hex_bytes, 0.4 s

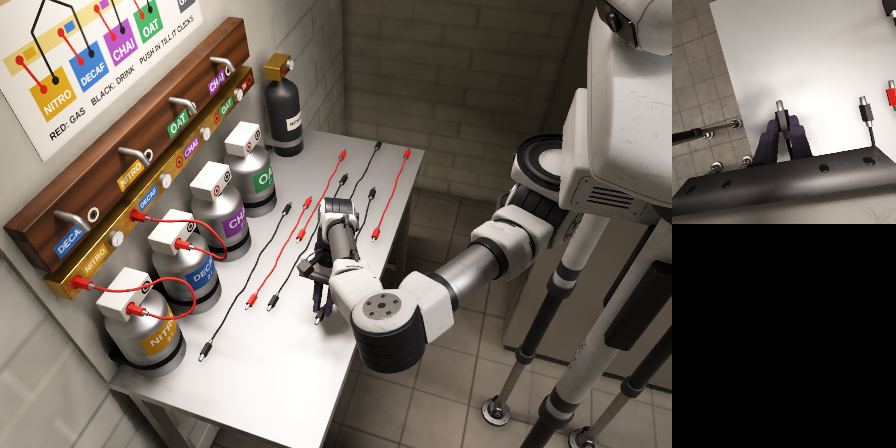R -63 918 618, -17 91 -37, -92 0 40, 17. Base. Camera 987, -3 73 69, 100 4 0

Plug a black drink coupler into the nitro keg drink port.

9CAA3266068A7FAB28FFF800800800
